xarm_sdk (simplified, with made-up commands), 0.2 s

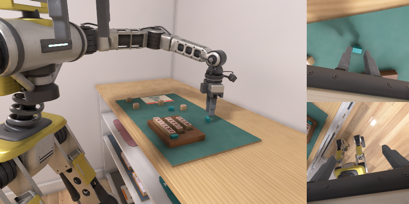R 300 -163 361, 0 0 -100, 0 -100 0, 110. L 528 327 58, 0 0 -100, 31 -95 0, 30. Base. Camera 499 -483 365, -24 91 -33, 97 26 2
right.set_servo_cartesian([300.5, -163.0, 361.1, -179.9, 0.0, -0.1])
right.set_gripper_position(850)
left.set_servo_cartesian([527.6, 326.8, 58.1, 180.0, 0.0, 17.9])
left.set_gripper_position(230)
base.move(0.0, 0.0, 0.0)

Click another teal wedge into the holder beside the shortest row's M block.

right.set_servo_cartesian([300.7, -162.9, 361.0, -179.9, 0.0, -0.1])
left.set_servo_cartesian([528.1, 327.7, 40.1, 180.0, 0.0, 18.4])
